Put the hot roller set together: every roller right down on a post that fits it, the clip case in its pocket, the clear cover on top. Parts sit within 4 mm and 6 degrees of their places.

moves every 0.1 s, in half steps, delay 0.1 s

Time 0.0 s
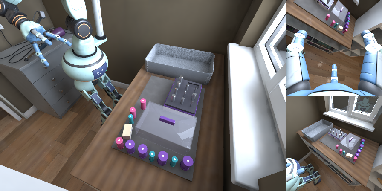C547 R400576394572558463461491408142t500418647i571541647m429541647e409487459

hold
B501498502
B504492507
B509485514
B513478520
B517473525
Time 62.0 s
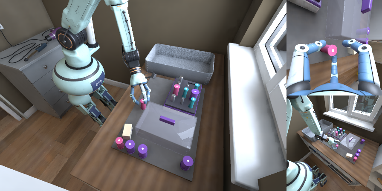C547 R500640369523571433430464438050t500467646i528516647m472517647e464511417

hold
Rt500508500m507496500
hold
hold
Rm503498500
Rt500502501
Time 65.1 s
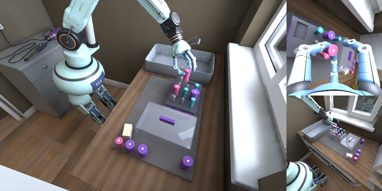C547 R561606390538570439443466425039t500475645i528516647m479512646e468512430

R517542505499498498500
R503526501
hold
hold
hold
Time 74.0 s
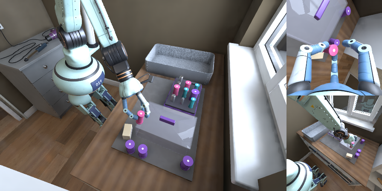C547 R502612332539579452470461413039t500475646i528516646m479513647e440499408

R578490549508464504500
R578490549509464501500
R575490546508466499500
R573490545507466495500
R570492543506464492500
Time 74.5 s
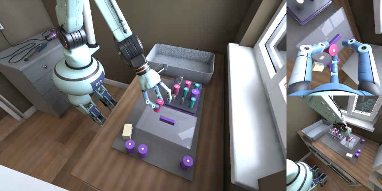C547 R523609346549582472500467406038t500475646i528516646m479513647e445501408

R568494542505464490500
R565494541506466487500
R563494540505468483500
R562496538502468482500
R559498536502470480500
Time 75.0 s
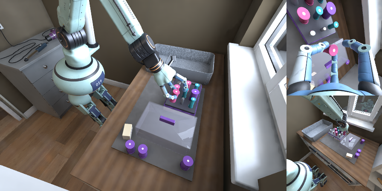C547 R542607358564577493527469409038t500475646i528516646m479513647e450506405

R554506534502474482500
R538520523500484487500
R518528510500494494500
R506520504
hold
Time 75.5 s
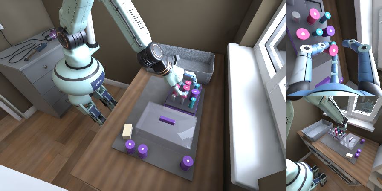C547 R552611365572569504537466414038t500475646i528516646m479513647e456511403

hold
hold
R500506500498500501500
R498512501
R498514501
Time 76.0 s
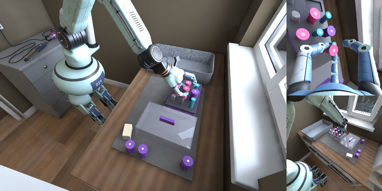C547 R552612365572570503538465414038t500475646i528516646m479513647e456511403

R498516501
R500516500
R500516500
R500524500
R500532500
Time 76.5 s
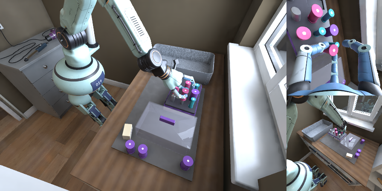C547 R552617365572570503537465414038t500475646i528516646m479513647e458513401

R500536500
R498538501
R498530501
R500518500
R500510500
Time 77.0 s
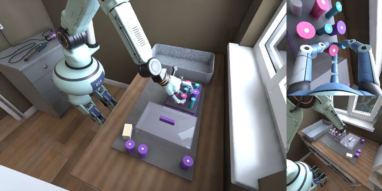C547 R552626365572570503537465414038t500475646i528516646m479513647e462518399

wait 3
Rt500499500m499499500
R500500500t500499500m500500501
Rt500498500i502501500m498501500
Rt500496500i504502500m496502500
Rt500488500i509505500m487506499
Ri506503500m488505499
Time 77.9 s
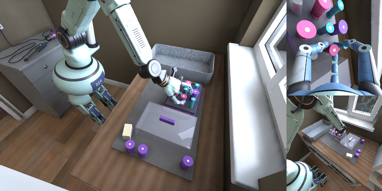C547 R552626365572570503537465414044t500472646i530517647m478515647e462518399

Ri501501500m491503499
Rm497501500
hold
hold
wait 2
R499486498
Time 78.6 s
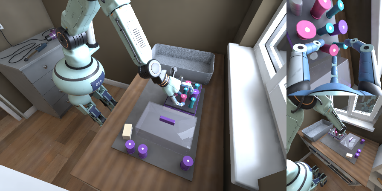C547 R552626365572570503537465414060t500462646i533519647m467519647e462518399

R501464496
R499448484497506499500
R496446465496514499500
R494458453494524500500
R494478447494530500500
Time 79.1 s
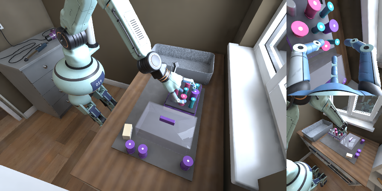C547 R551615360572569496531463412060t500462646i533519647m467519647e457512401

R495496443494534502500
R494506441495536504500
R494510441496538506500
R497512442496538506500
R496512440498536505500
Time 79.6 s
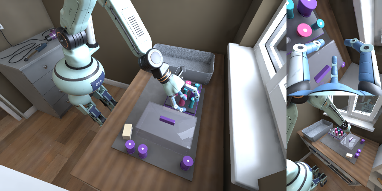C547 R550615345566570473505460408060t500462646i533519647m468519647e458513401

R496510440498536505500
R495510438498538505500
R496510440497538503500
R497510437496536501500
R499508437496538501500
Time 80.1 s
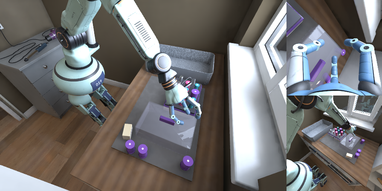C547 R547619326548573451473459413060t500462646i533519647m468519647e464520398

R497510437498538501500
R498510439500536500500
R497510437500538500500
R495512438502536499500
R495512438503536497500
